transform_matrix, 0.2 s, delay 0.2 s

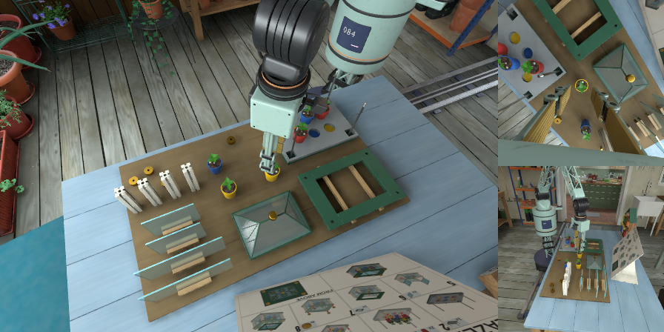R 884 157 127, 0 0 -100, 94 33 0, 56. Base. Camera 1188 348 680, -38 -34 -86, -66 75 -1
matrix: -0.334 0.942 -0.003 0.884 0.942 0.334 -0.004 0.157 -0.003 -0.004 -1.000 0.127; gripper: 0.056
base: 0.000 0.000 0.000

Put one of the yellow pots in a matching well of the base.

matrix: -0.335 0.942 -0.001 0.886 0.942 0.335 -0.004 0.156 -0.004 -0.002 -1.000 0.096
